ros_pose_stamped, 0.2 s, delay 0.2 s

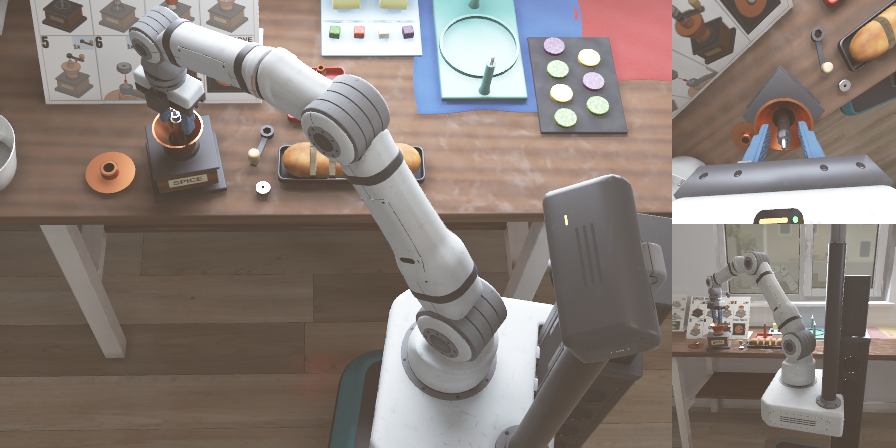R 590 -284 154, -1 0 -100, -93 37 1, 40. Base. Camera 185 652 1533, 6 -49 -87, -99 -16 2
pose: {position: {x: 0.5901, y: -0.2841, z: 0.1536}, orientation: {x: 0.560, y: -0.829, z: -0.005, w: 0.003}}
gripper: {position: 0.0399}
base: {forward: 0.0000, left: 0.0000, turn_left: 0.000}

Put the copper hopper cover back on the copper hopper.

pose: {position: {x: 0.6175, y: -0.2766, z: 0.2152}, orientation: {x: 0.560, y: -0.829, z: -0.004, w: 0.002}}
gripper: {position: 0.0529}
